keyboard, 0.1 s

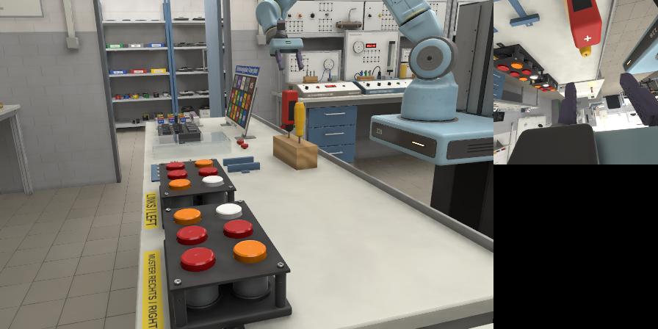R 112 32 1199, 15 86 -49, 95 1 30, 56. Base. Camera 335, -1 28 96, 100 3 0

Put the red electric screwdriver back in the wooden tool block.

esc
